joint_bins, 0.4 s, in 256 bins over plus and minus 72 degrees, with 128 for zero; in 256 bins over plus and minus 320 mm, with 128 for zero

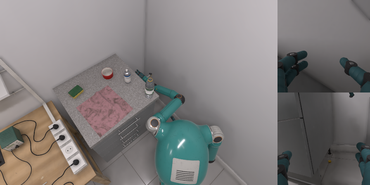R joints 23 13 -25 112 95 -31 -6, 384 85 338, 42 91 0, 91 -42 -5, 126, tips 0 -75 146, 12 74 147, -12 74 147. L joints 147 -15 123 103 -126 22 74, 769 403 607, 73 69 -2, 40 -44 -80, 66, tips 0 42 146, 12 -41 146, -12 -41 147. Torso joints 11. Camera -299 286 1925, 53 6 -85, 10 -99 -1

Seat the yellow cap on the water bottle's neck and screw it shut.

128 128 128 128 127 128 129 255 128 128 128 128 128 128 128 128 128 128 128 128 128 128 128 128 133 128 128 128 128 128 128 128 128 128 133
